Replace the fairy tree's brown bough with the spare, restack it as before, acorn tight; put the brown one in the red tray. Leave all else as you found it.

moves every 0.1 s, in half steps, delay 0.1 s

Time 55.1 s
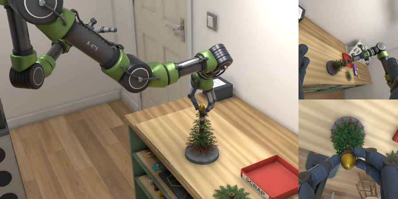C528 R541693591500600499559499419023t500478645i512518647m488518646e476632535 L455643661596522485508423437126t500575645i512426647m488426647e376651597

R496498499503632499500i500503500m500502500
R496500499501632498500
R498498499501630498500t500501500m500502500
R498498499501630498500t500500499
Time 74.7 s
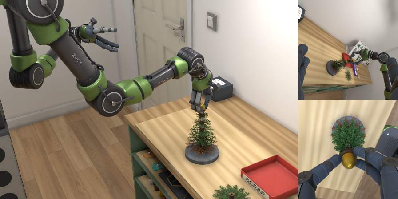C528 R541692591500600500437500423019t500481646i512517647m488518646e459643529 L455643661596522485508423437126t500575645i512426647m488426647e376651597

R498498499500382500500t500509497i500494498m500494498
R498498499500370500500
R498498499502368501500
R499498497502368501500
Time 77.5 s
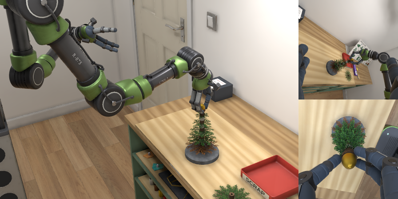C528 R541692591500600500431500428020t500481646i512517647m488518646e458643530 L455643661596522485508423437126t500575645i512426647m488426647e376651597

Rt500511497i500493498m500493498
R498498499500492500500t500510497i500493498m500494498
R497498497500456500500
R497498497500412500500
R497498497500382500500
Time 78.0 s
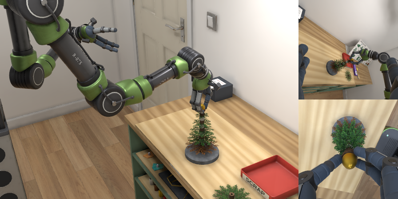C528 R541692591500600499442499418018t500482645i512517647m488517646e460642529 L455643661596522485508423437126t500575645i512426647m488426647e376651597

R496498499502372501500
R497498497502368501500
R499498497502368501500
R499498497502368501500
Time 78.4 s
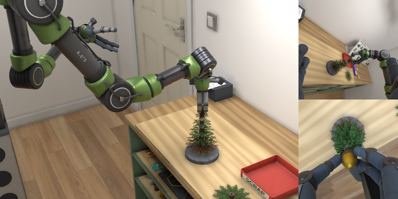C528 R541692591501600499516499401018t500482645i512517647m488517646e469637532 L455643661596522485508423437126t500575645i512426647m488426647e376651597

R499498497501368503500
R499498496499368502500
R499498497499374502500
R497498497499412502500
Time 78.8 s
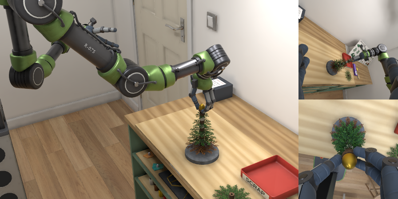C528 R541692591501600500582499443018t500482645i512517647m488517646e481626539 L455643661596522486508423437126t500575645i512426647m488426647e376651597

Rt500507498i500495498m500496499
R499498496499486502500t500502500i500498500m500499500
R499498496500504500500t500499500i500501500m500501500
R501498498500544500500t500498500i500502500m500502500
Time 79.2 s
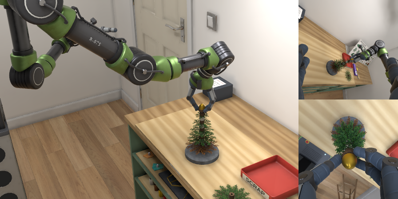C528 R541692591500600500595500469019t500481646i512517647m488517646e484623542 L455643661596522485508423437126t500575645i512426647m488426647e376651597

R501498498500588500500t500497500i500504500m500503500
R499498497500618500500i500503500m500503500
R497498497500628500500t500499499m500501500
R496498499502630501500i500501500
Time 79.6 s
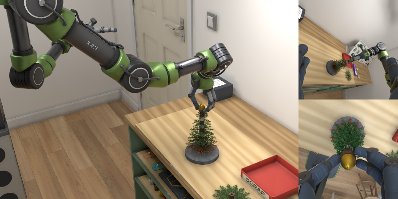C528 R541692591501600499566499425025t500478646i512521647m488520646e476632535 L455643661596522485508423437126t500575645i512426647m488426647e376651597

R496498499503630499500m500501500
R498498499501630498500
R498500499501632498500
R498498499501632498500
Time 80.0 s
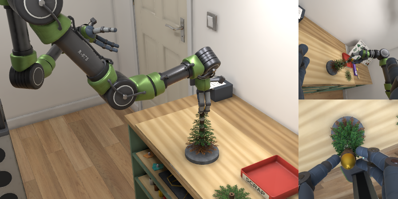C528 R541692591500600499492499400026t500478645i512521647m488521646e464640530 L455643661596522485508423437126t500575645i512426647m488426647e376651597

R498498499503624499500t500503501i500495500m500497501
R497498501503584499500t500504501i500494500m500496501
R499498502503542499500t500504500m500496500
Rt500506500i500494500m500494500
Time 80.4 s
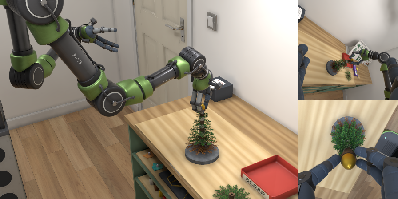C528 R541692591500600500433500426021t500480646i512517647m488519647e458643530 L455643661596522485508423437126t500575645i512426647m488426647e376651597

R499500497500494500500t500502499i500498499m500498499
R497500497498454499500t500505498i500496498m500496498
R497500497498412499500t500508497i500493497m500494497
R498498499500382500500t500507497i500495498m500495498
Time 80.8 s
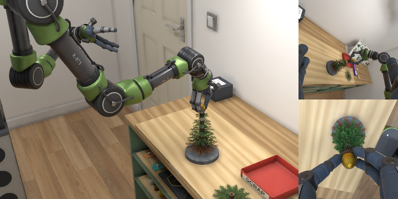C528 R541692591500600499442499418018t500481646i512516647m488517646e460642529 L455643661596522485508423437126t500575645i512426647m488426647e376651598

R498498499502372501500t500508497i500495498
R499498497502368501500t500508497i500494498
R499498497502368501500t500509497i500493498m500494499
R499498497501368503500
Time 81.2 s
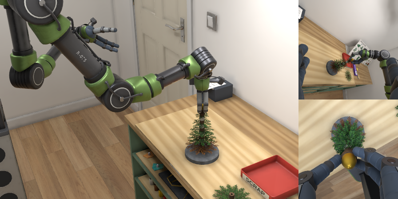C528 R541692591501600499516499401017t500482645i512515646m488516646e469637532 L455643661596522485508423437126t500575645i512426647m488426647e376651597

R499498497501368503500
R499498497501368503500
R499496497499376502500
R497496497499414502500
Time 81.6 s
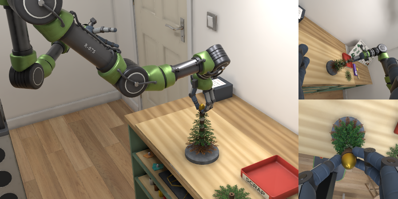C528 R541692591501600500583499444016t500482645i512515646m488516647e481626539 L455643661596522486508423437126t500575645i512426647m488426647e376651597

R496496499499456502500
hold
Rt500506498i500496498m500496498
R499498497
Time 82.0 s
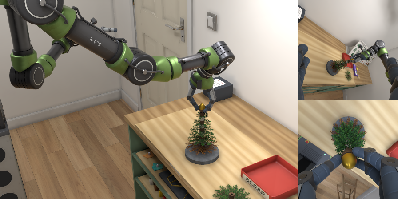C528 R541692591500600500595500469017t500482645i512515647m488516647e483623542 L455643661596522485508423437126t500575645i512426647m488426647e376651597

hold
hold
Rt500504499i500496499m500497499
R499498497500506500500t500501500i500499500m500499500
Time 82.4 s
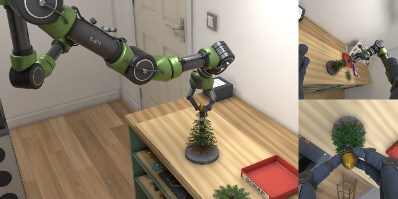C528 R541692591500600500595500469017t500482645i512516646m488517646e484623542 L455643661596522485508423437126t500575645i512426647m488426647e376651597

R499498497500544500500t500499500i500501500m500501500
R499498497500588500500t500498500i500502500m500502500
R499500497500618500500t500497500i500504500m500504500
R498498499500628500500
